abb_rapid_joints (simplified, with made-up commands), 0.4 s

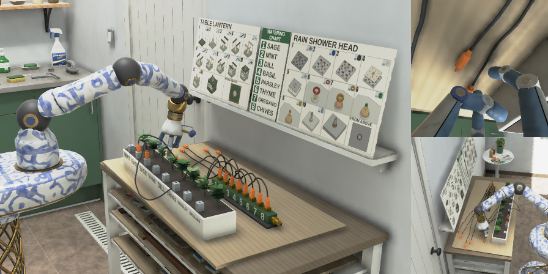R joints 27 62 48 79 140 -69 29, 570 23 892, -19 5 -98, -98 4 19, 38, tips 0 28 102, 25 10 147, -24 10 146. Torso joints 576. Base. Camera -369 -1752 1623, 50 81 -31, 85 -53 0
MoveAbsJ [26.7,61.9,48.4,78.6,139.7,-69.2,28.8], v10, fine, tool0;
g_MoveTo 37.7;
Set_thumb [0.0,28.2,102.1];
Set_index [24.8,9.6,146.6];
Set_middle [-23.9,9.6,146.0];
Set_torso [575.9];
Set_base [0.0,0.0,0.0];

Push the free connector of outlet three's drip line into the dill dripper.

MoveAbsJ [28.7,59.0,49.9,83.2,139.9,-65.0,30.4], v50, fine, tool0;
g_MoveTo 37.6;
Set_thumb [0.0,27.9,102.4];
Set_index [22.8,12.6,146.6];
Set_middle [-22.9,13.0,146.0];
Set_base [0.1,0.2,0.0];
